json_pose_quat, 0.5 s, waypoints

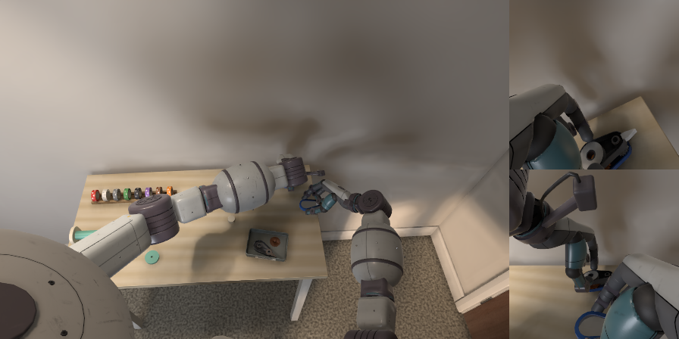R 712 -230 48, -28 66 -70, 92 39 0, 18, tips 24 29 153, 23 87 155, 8 46 85. L 811 -131 28, 1 -1 -100, -89 -45 -1, 19, tips 24 -30 134, 26 -85 136, 9 -55 81. Base. Camera 45 -230 1171, 56 17 -82, 27 -96 -1
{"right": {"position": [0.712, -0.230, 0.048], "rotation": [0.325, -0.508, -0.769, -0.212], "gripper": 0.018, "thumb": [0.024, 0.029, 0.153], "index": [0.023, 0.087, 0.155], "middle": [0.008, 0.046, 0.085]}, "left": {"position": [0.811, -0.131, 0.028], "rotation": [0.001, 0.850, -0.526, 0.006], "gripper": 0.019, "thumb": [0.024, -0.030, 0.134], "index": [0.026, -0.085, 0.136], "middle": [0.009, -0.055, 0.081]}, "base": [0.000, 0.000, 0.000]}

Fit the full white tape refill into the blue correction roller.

{"right": {"position": [0.712, -0.230, 0.047], "rotation": [0.326, -0.508, -0.768, -0.212], "gripper": 0.003, "thumb": [0.026, 0.064, 0.142], "index": [0.029, 0.050, 0.142], "middle": [0.008, 0.047, 0.085]}, "left": {"position": [0.811, -0.131, 0.018], "rotation": [0.000, 0.847, -0.531, 0.008], "gripper": 0.003, "thumb": [0.024, -0.033, 0.132], "index": [0.026, -0.081, 0.134]}}
